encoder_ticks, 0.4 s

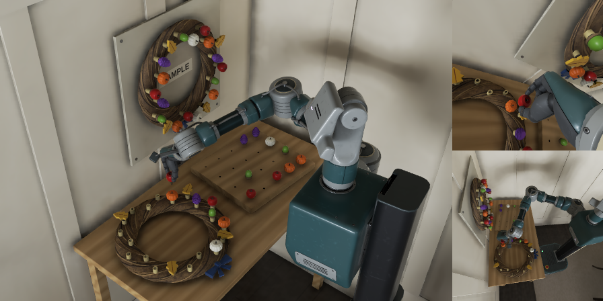R joints 92 33 -104 94 51 -77 97, 633 -103 160, 3 0 -100, 90 -43 3, 16, tips 15 24 124, 15 68 125, 7 44 65, -10 42 58, -22 40 53. Torso joints 658. Base. Camera -247 903 1317, 43 -65 -62, -83 -56 0
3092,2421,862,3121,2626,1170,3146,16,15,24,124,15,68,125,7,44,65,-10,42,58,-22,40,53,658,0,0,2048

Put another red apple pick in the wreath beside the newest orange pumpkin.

3062,2341,880,2958,2635,1219,3081,1,16,31,123,16,61,124,7,44,65,-10,42,58,-21,40,54,658,0,0,2048
